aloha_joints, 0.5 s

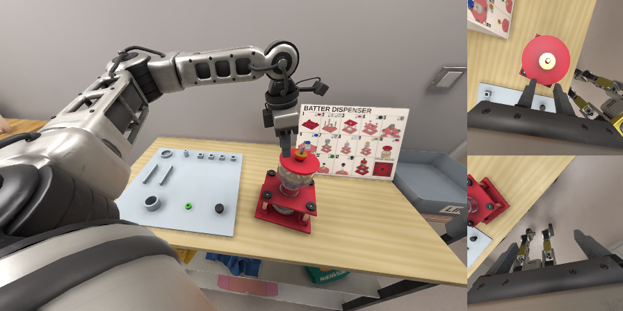R joints 117 48 -93 115 -67 97 -112, 365 -173 329, 0 0 -100, 0 -100 0, 110. L joints 104 48 -91 105 -79 82 0, 456 158 281, 14 -20 -97, -84 -55 0, 35. Torso joints 465. Base. Head 39 39. Camera 107 53 529, 60 49 -63, 63 -78 0
[1.807, 0.842, -1.588, 1.834, -1.381, 1.434, 0.009, 0.32, 2.039, 0.837, -1.631, 2.007, -1.163, 1.696, -1.955, 1.00, 0.465, 0.000, 0.000, 0.000, 0.678, 0.682]

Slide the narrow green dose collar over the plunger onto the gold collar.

[1.722, 1.154, -1.648, 2.101, -1.483, 1.429, -0.048, 0.31, 2.039, 0.837, -1.631, 2.007, -1.163, 1.697, -1.954, 1.00, 0.465, 0.000, 0.000, 0.000, 0.678, 0.682]
